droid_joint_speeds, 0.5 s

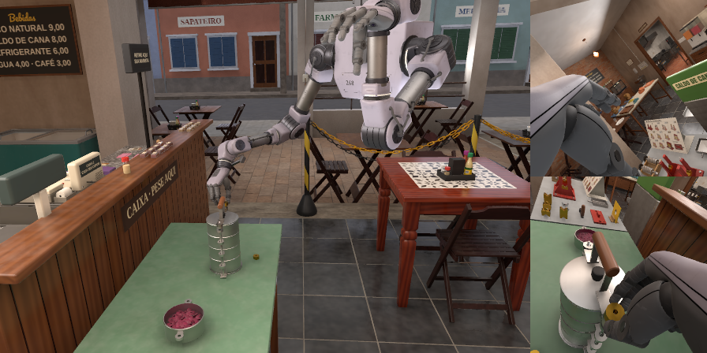R joints -4 31 92 53 -54 -12, 450 -383 1026, -5 27 -96, 99 17 0, 20, tips 14 29 125, 22 64 126, 5 64 125, -11 40 66, -27 38 59. L joints 52 3 126 0 -106 0, 566 291 1588, 57 5 -82, -82 -2 -57, 96, tips 15 12 123, 26 -105 124, 5 -106 125, -16 -106 122, -40 -102 103. Torso joints 748. Base. Camera 1230 825 1601, -60 -73 -31, -77 64 -3

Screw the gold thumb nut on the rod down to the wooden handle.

[-0.19, -0.48, 0.18, -1.72, 0.14, 2.00, 0.98, 0.005, 0.038, -0.014, -0.001, -0.018, -0.007, 0.000, -0.013, -0.007, 0.000, 0.000, -0.007, 0.000, 0.000, -0.007, 0.00, 0.00, 0.00, 0.00, 0.00, 0.00, 0.00, 0.000, 0.000, 0.000, 0.000, 0.000, 0.000, 0.000, 0.000, 0.000, 0.000, 0.000, 0.000, 0.000, 0.000, 0.000, 0.000, 0.000, 0.000, 0.000]
